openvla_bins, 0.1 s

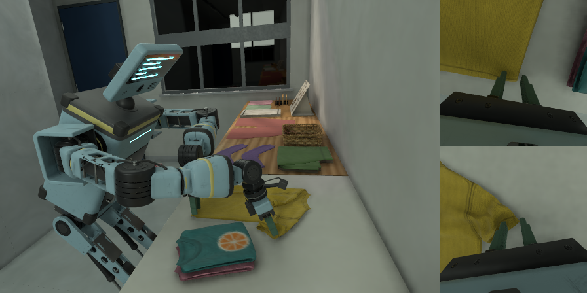R 163 254 854, 42 87 26, 8 25 -97, 28. L -88 226 1004, 7 96 29, -22 29 -93, 30. Base. Camera 556, -7 -95 -31

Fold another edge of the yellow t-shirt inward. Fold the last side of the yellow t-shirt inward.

128 131 130 128 128 128 64 129 130 129 126 128 128 70 128 128 128
